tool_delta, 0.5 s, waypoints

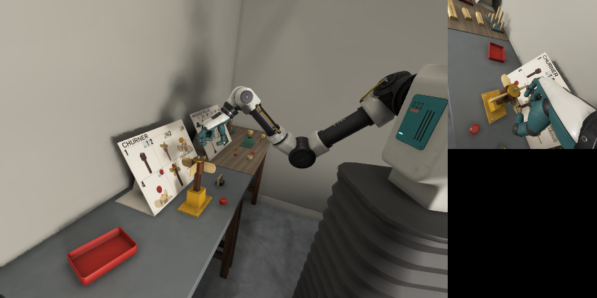R -16 308 751, 0 100 0, -95 0 -32, 24, tips 16 20 107, 16 74 107, 6 43 74, -10 40 65, -21 39 59. Base. Camera 563, 4 38 92, 99 -11 0

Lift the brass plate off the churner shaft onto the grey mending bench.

R511551518500499485503t500498500i500502500m500500501r500500501l500500500 B500500500
